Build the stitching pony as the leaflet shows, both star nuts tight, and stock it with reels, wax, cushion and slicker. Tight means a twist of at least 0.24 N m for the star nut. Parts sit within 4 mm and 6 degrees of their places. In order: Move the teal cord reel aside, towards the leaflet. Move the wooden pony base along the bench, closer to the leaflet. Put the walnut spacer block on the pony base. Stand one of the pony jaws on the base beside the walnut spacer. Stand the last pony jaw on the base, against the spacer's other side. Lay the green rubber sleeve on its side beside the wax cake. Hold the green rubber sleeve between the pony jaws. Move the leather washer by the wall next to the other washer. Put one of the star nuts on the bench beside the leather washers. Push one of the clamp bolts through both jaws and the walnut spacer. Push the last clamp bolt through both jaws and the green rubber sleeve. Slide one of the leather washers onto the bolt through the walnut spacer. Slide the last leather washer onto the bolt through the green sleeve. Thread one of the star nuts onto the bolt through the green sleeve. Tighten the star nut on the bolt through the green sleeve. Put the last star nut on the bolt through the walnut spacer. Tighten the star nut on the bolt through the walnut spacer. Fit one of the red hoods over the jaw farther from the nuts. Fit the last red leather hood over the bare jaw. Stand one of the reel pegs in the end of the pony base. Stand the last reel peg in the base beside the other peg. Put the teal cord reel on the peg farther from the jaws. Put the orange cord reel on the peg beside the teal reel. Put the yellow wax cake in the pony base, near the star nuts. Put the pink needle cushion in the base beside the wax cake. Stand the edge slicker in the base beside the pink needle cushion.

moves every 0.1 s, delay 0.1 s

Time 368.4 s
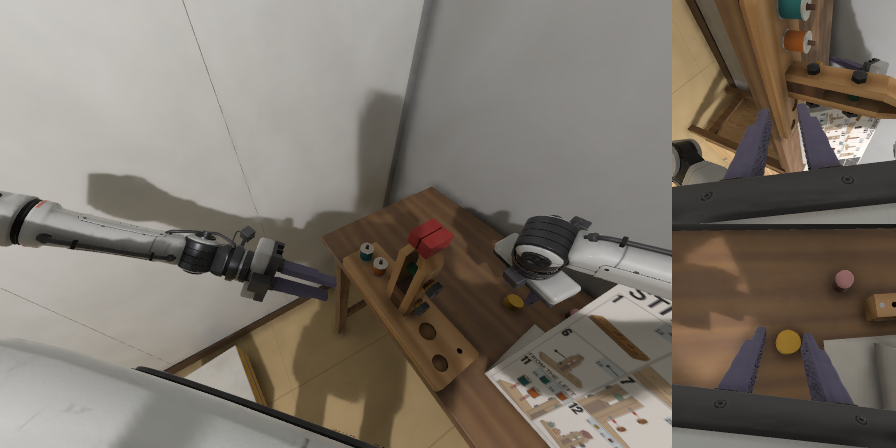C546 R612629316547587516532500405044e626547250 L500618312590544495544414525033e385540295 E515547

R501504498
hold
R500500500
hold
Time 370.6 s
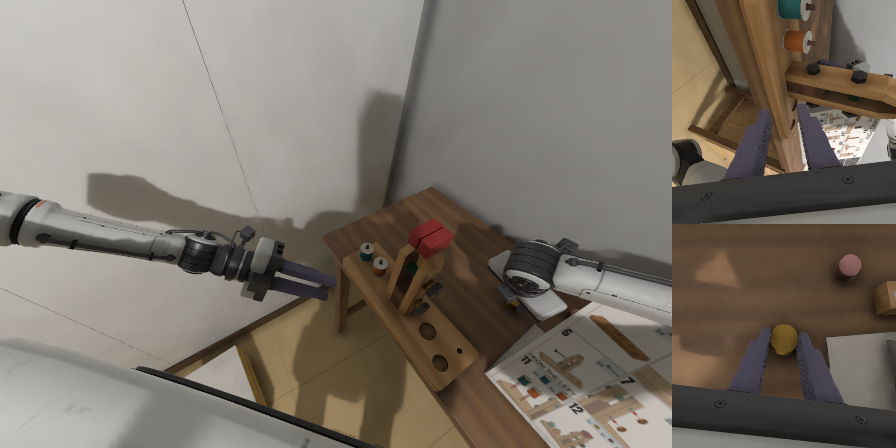C546 R613638314548586516532500405033e626551250 L500618312590544495544413525033e385540295 E515547

R500491500500500500490
R495483502498495501500
R486474504496485503500
R477472506494476505500e506482493
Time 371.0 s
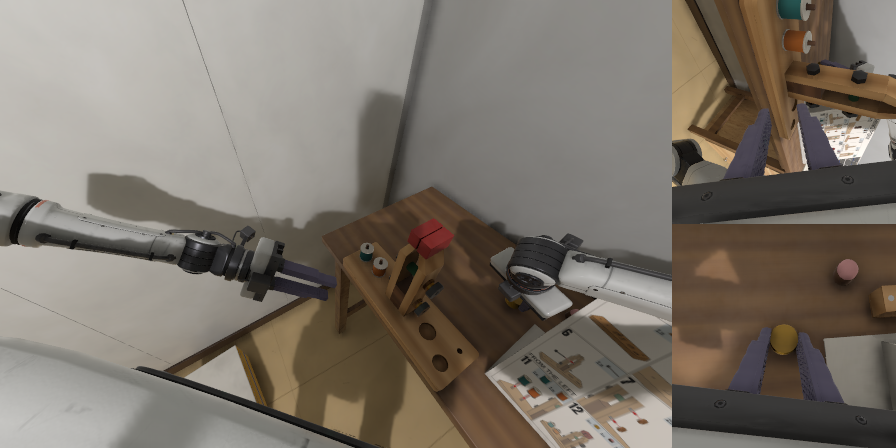C546 R612634314546587517535499406033e626549250 L500618312590544495544413525033e385540295 E515547

R472478507492469506500e505482494
R468484506492465506500e505485493
R467487502494464506500
R467489497496464506500
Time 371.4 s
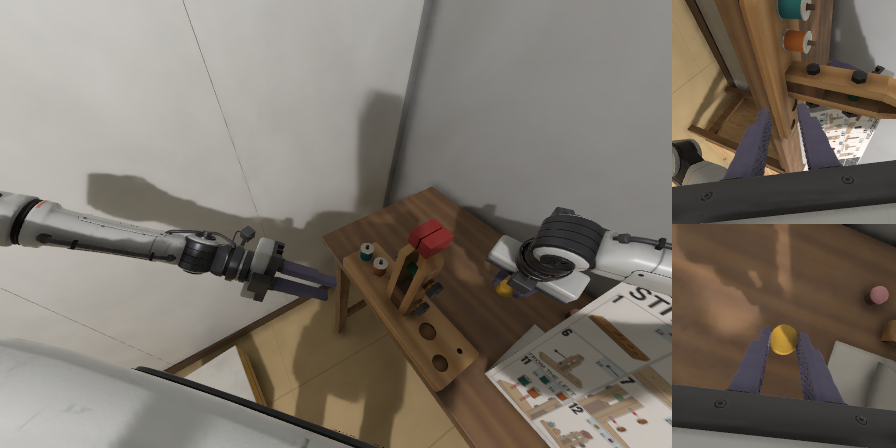C546 R600624317529592525573495431033e629542247 L500618312590544495544413525033e386540295 E515547

R466491492498463505500
R466493488500463504500
R466496484502463504500
R465498481503463504500e507498480
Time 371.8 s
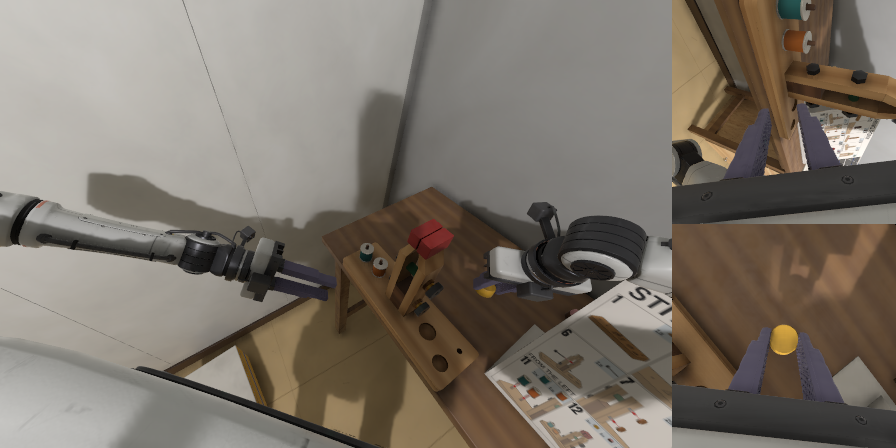C546 R585620314507595532598500481033e632540240 L500618312590544495544413525033e386540295 E515547

R464499480504464504500e506497482
R463501479505464504500
R461504477506464503500
R461510476508466503500
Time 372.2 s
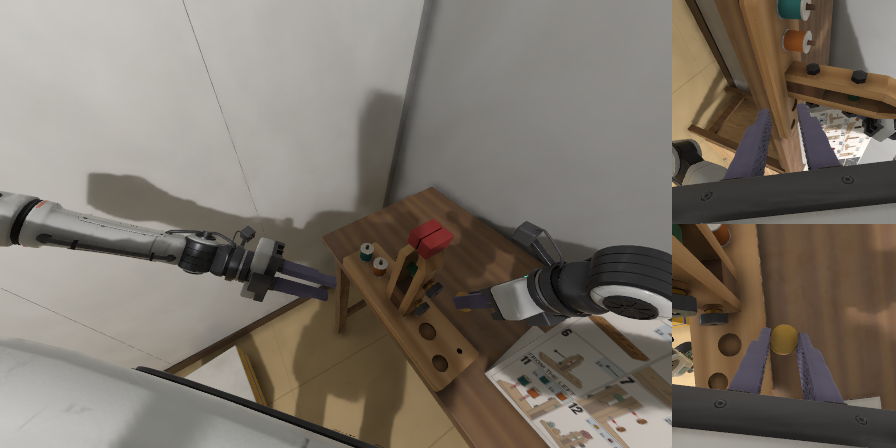C546 R569620305482592535593504536033e635540232 L500618312590544495544413525033e386540295 E515547

R462517478509469503500
R471519484507478503500
R487517492504490501500
R498512498501497500500
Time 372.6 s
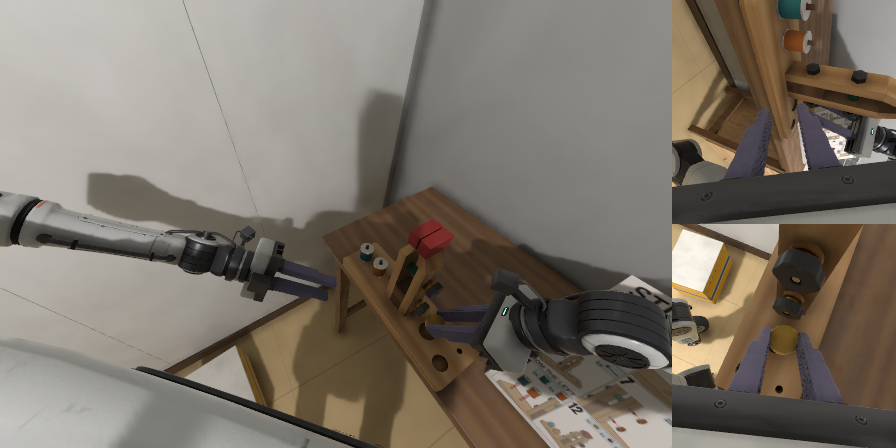C546 R554626296463587533568501573033e635544230 L500618312590544495544414525033e386540296 E515547

hold
R500501500
hold
hold
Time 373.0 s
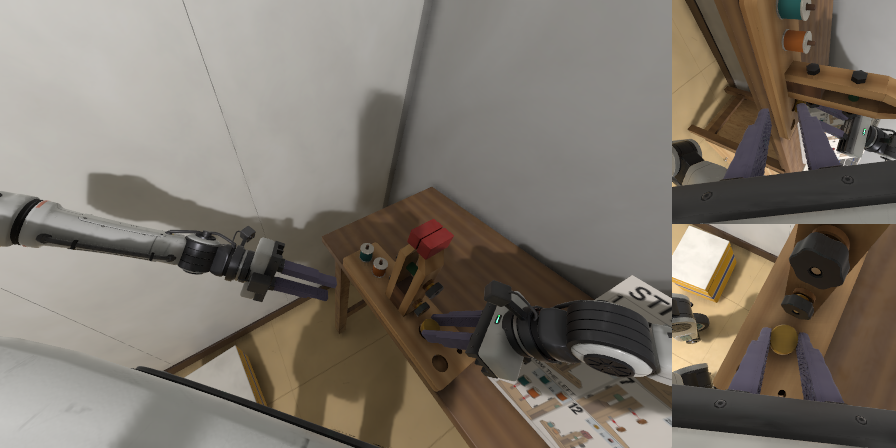C546 R553629295462587533566500575033e635546230 L500618312590544496544413525033e386540295 E515547

hold
R500501500
R500503500
R501504500
R501505500
R500505500
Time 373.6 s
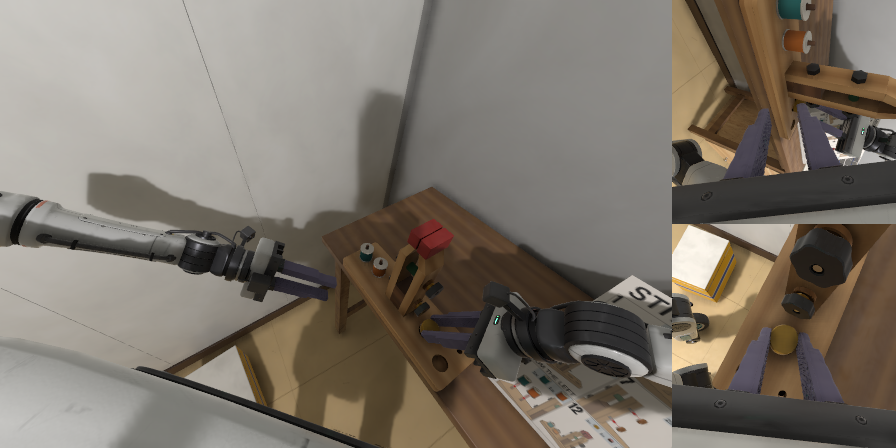C546 R553630295462587533566500575033e634546230 L500618312590544495544414525033e386540295 E515547

R500505501
R500505501
R500504500
R500502499501500500500
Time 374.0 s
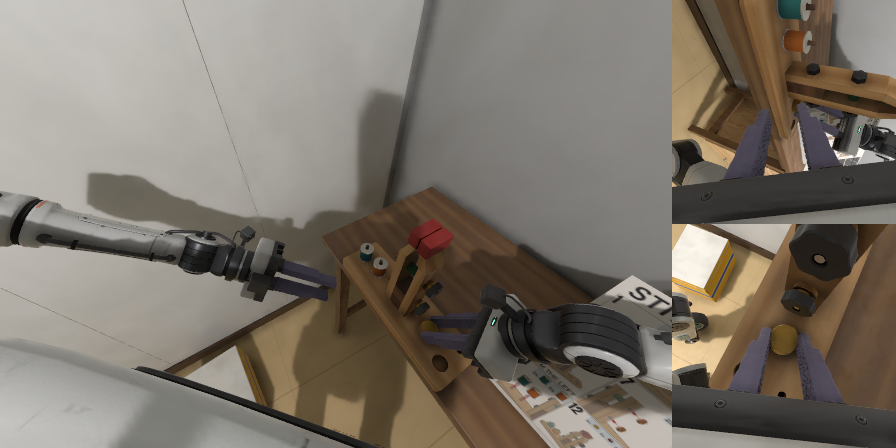C546 R553632296462587533566500575033e634547231 L500618312590544495544414525033e386540295 E515547

R500501500
hold
hold
R500501500500500500512
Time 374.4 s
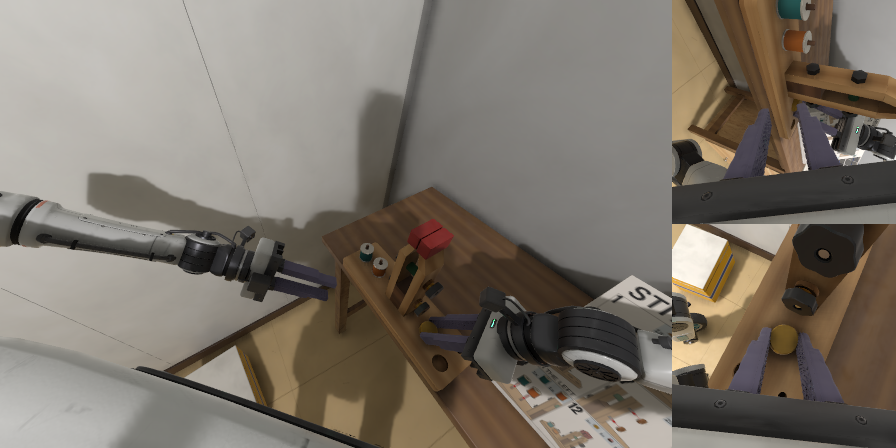C546 R553633296462586533566500575033e634548231 L500618312590544496544413525033e386540296 E515547

hold
hold
hold
hold
hold
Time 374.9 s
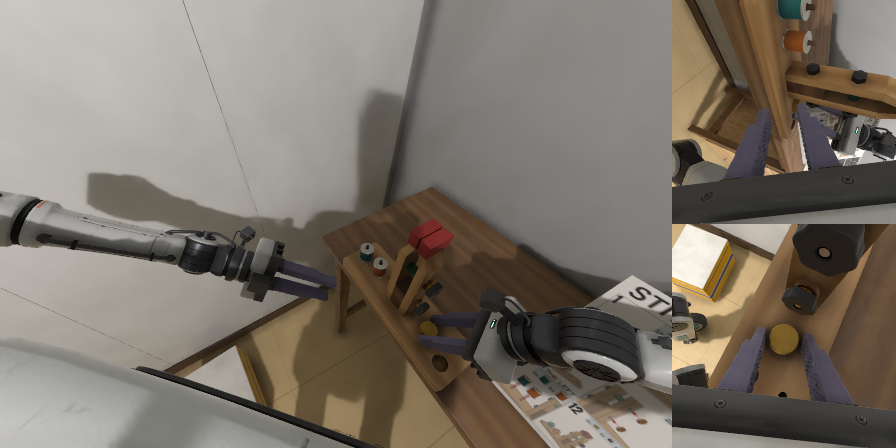C546 R553633296462586533566500575045e634548231 L500618312590544495544414525033e386540295 E515547

R502496499
R504490496
R511480493498500498500
R520468490494500494500
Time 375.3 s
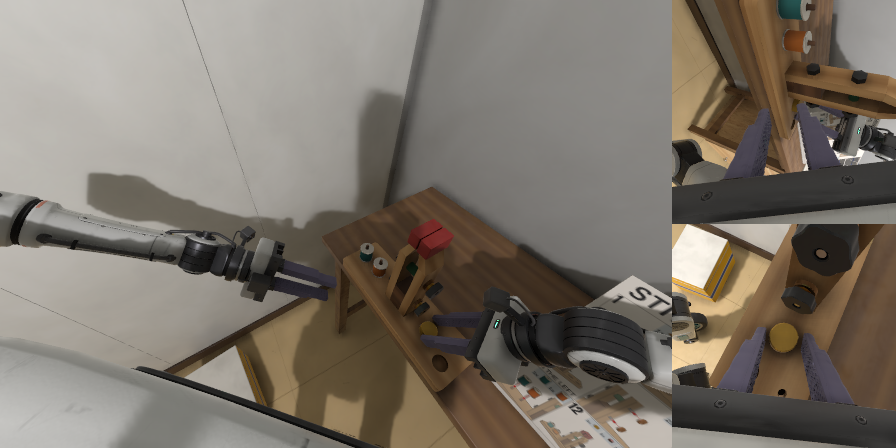C546 R554631295462586533566500575045e635547229 L500618312590544495544414525033e386540295 E515547

R529460490490500488500e503474496
R538456492485500483500e499471509 Le500501500
R545459501484500484500e497475514
R550467513488500488500e496482512
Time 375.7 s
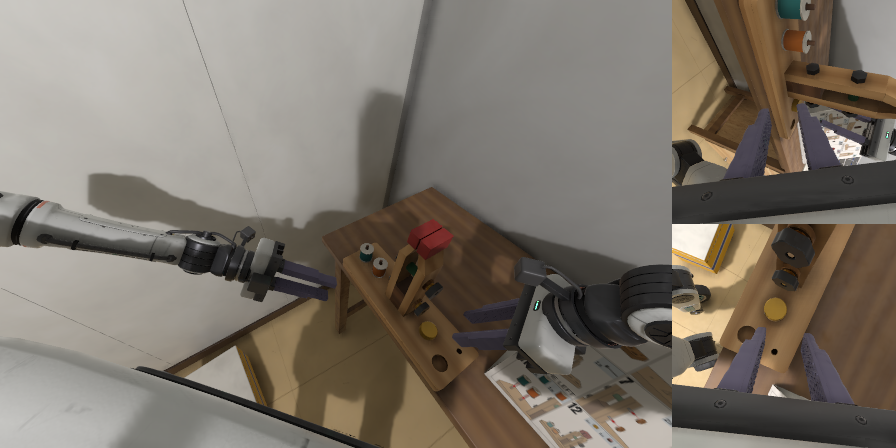C546 R567615291478595521566499575045e636537227 L500619312590544495544413525033e386540296 E515547

R553476523493500492500e497489508
R553483530496500495500e498494507
R553488534e497496510
R553491535499500498500e497497511
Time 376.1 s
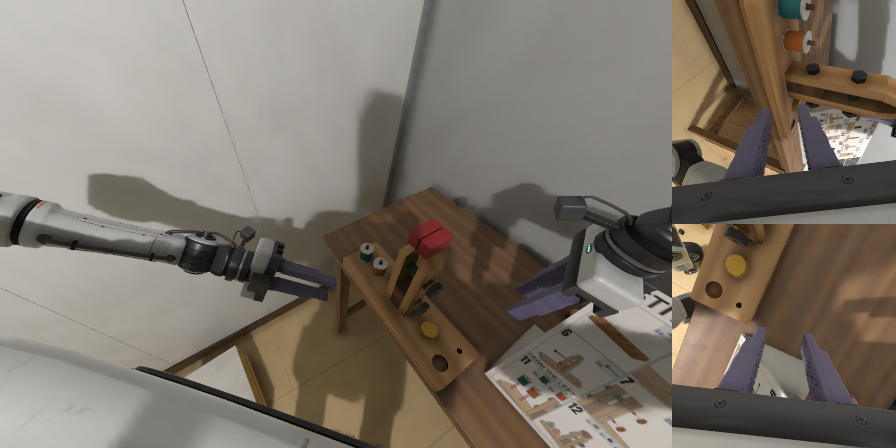C546 R589603300490599509566500575045e635531230 L500618312590544496544413525033e385540295 E515547

R555496530499500498500e496497513
R558505523499500498500
R558517513499501497500
R555529500498501496500
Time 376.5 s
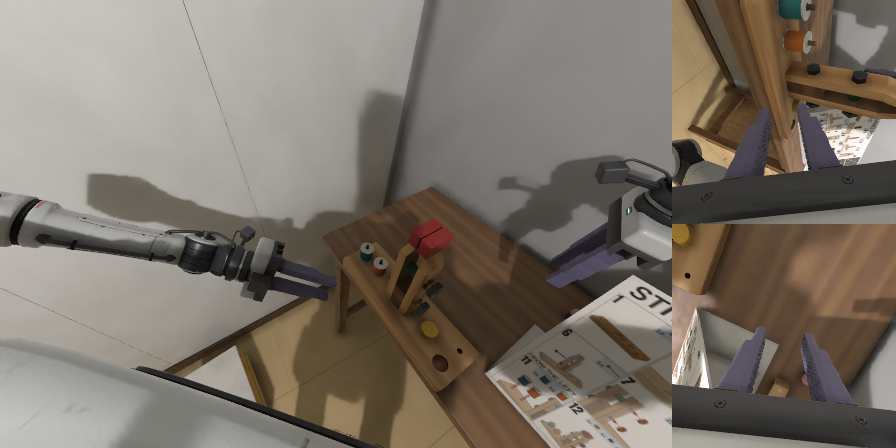C546 R613601313491599506566501575045e633530235 L500618312590544496544414525033e385540295 E515547

R551537490498500495500
R547541483497500495500
R540542482497500495500e501509496
R532540485498500496500
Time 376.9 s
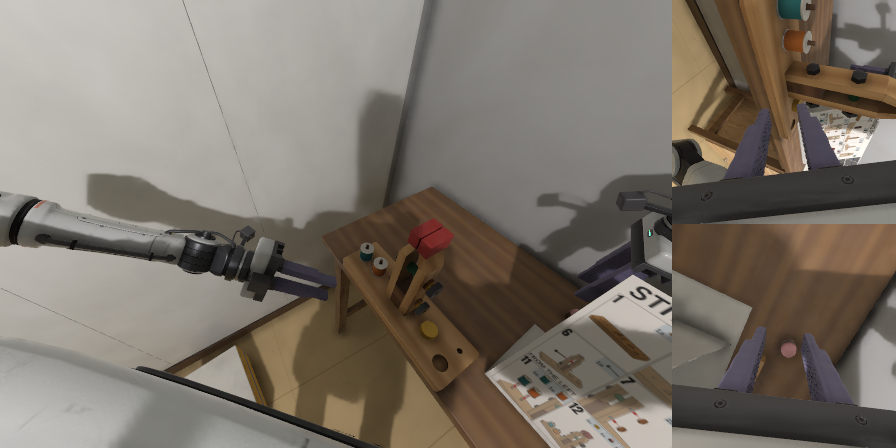C546 R636616310496600502566501575045e634536234 L500618312590544496544414525033e385540295 E515547

R521532490
R509523496
R502512500
R499505500500500499500
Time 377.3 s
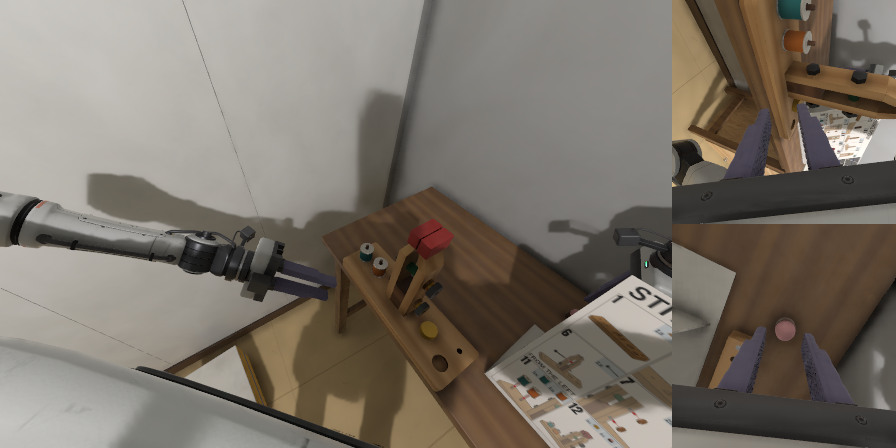C546 R645631305499600500566501575045e634540235 L500618312590544496544414525033e385540295 E515547

hold
hold
hold
R500503501
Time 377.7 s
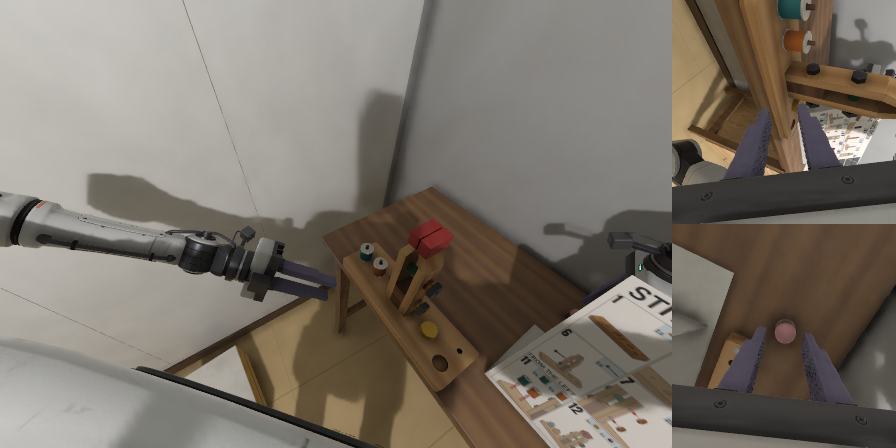C546 R645632305500600500566500575045e634541235 L500618312590544496544413525033e385540295 E515547

R501507501
R501513501
R500517501
R500515500
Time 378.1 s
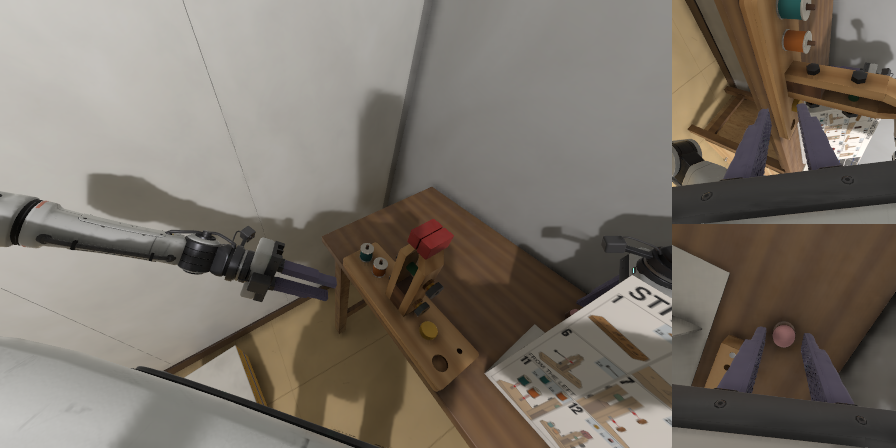C546 R645636305500600500566500575045e633542236 L500618312590544495544414525033e385540295 E515547

R500510500
R500505500
hold
hold
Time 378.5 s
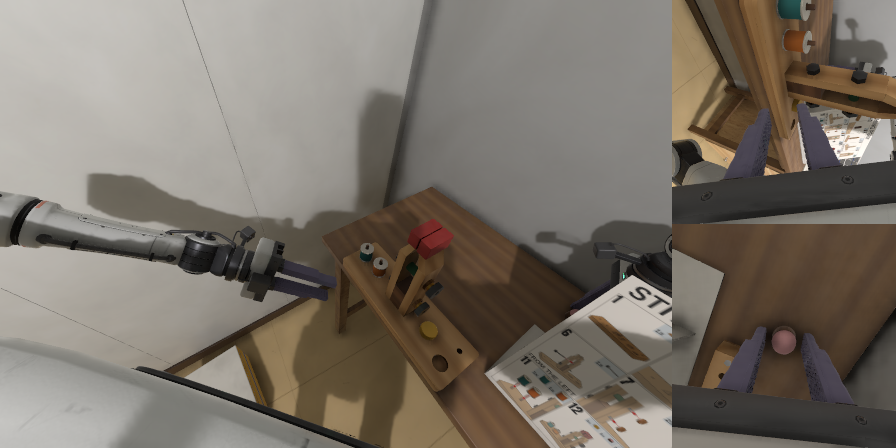C546 R645640305500600500566500575045e633544237 L500618312590544495544413525033e385540295 E515547

hold
R500500500500500500460
R500500500500500500460
R500500500500500500460
hold
R500500500500500500460
hold
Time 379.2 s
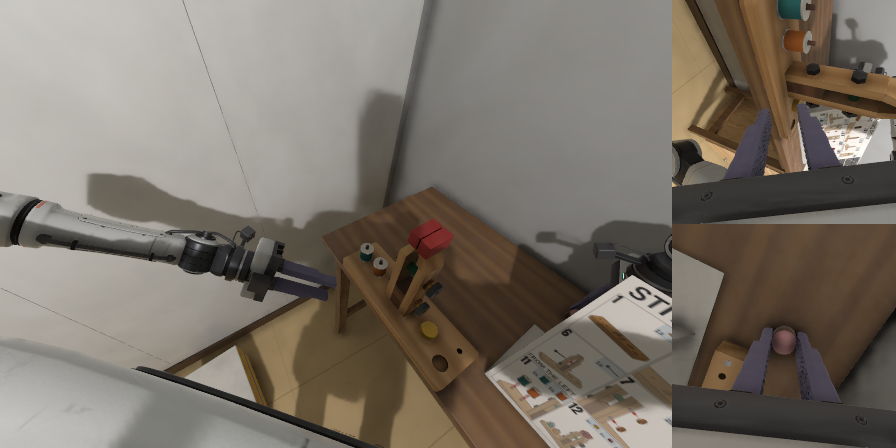C546 R645640305500600500566500575029e633544237 L500618312590544495544413525033e385540295 E515547

R500496500
R500490500
R494482505
R483474514
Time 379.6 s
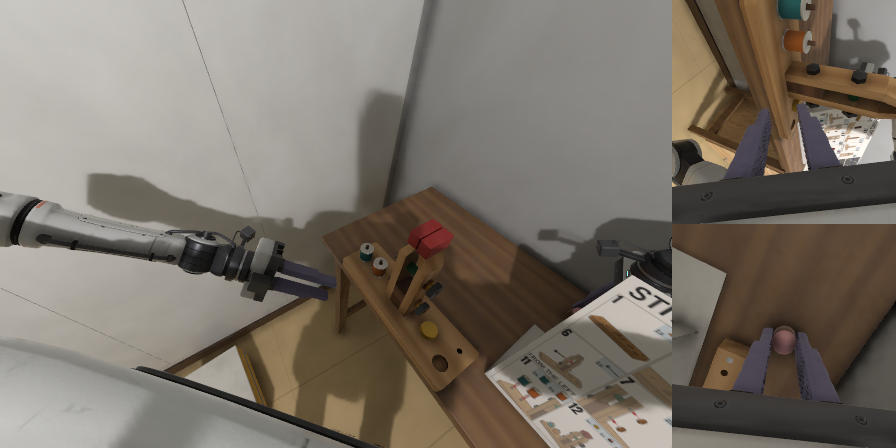C546 R645637306500600500566500575028e633543236 L500618312590544495544413525033e385540295 E515547

R469470525e495486516
R459472532
R452474530
R448473522
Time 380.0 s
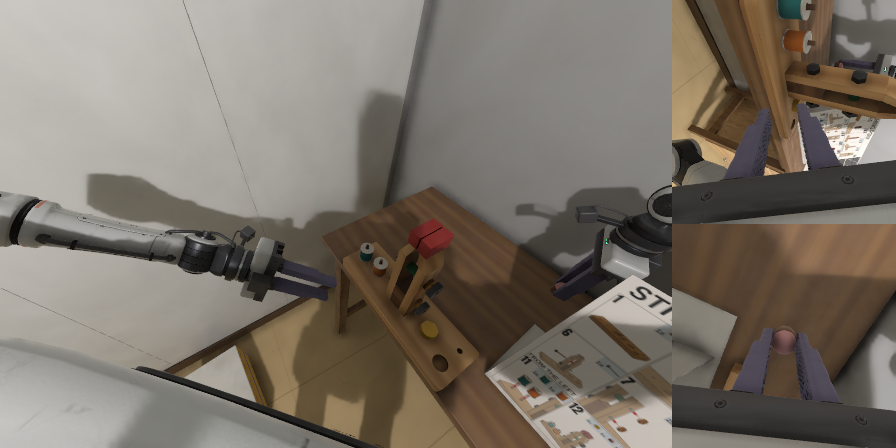C546 R630625317500600500566500575028e631538243 L500618312590544495544414525033e385540295 E515547

R447470508e494484511
R447468493
R448471480
R449477470
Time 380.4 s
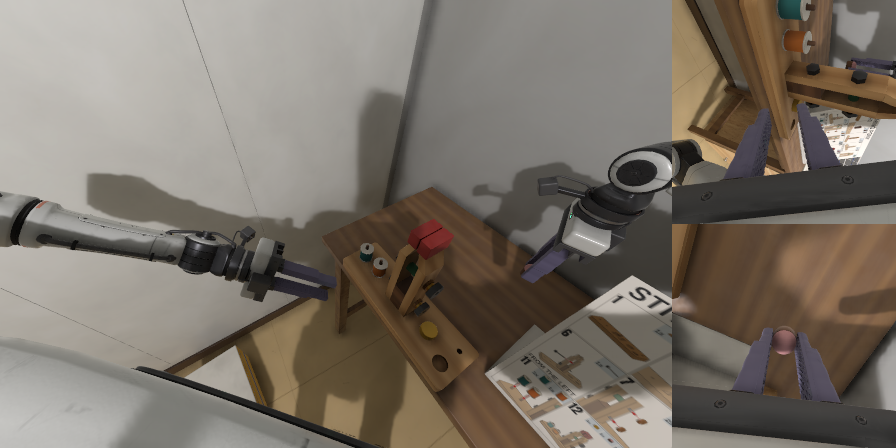C546 R607612318501600501566499575028e628532248 L500619312590544495544413525033e386540295 E515547

R449487465
R449499463e502497495
R450511463e499500502
R452521463e497503507
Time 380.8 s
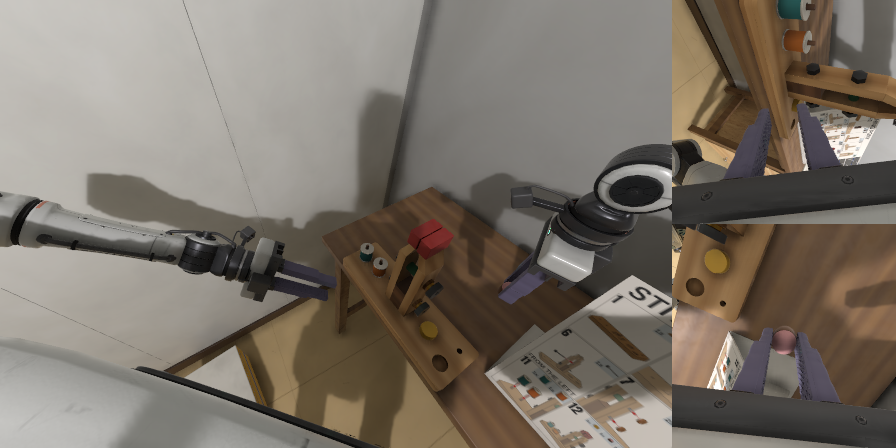C546 R584608303501600501566499575028e630529244 L500618312590544495544413525033e385540295 E515547

R453527463
R454530464
R458531468
R465531472
